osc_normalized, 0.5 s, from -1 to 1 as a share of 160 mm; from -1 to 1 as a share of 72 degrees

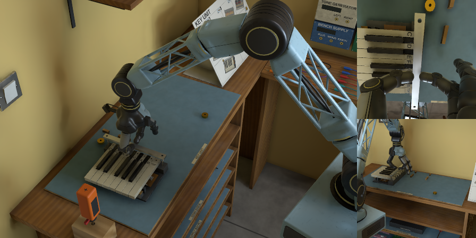R 729 258 90, 2 -1 -100, 26 -96 2, 10, tips 0 -18 158, 30 95 176, 0 16 160, -30 95 176. Camera -124 1021 1223, 49 -57 -67, -76 -65 0

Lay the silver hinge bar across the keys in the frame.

[0.000, -0.001, -0.104, 0.000, 0.000, 0.000, 1.00, 0.000, 0.000, 0.000, 0.000, 0.000, 0.000, 0.000, 0.000, 0.000, 0.000, 0.000, 0.000]
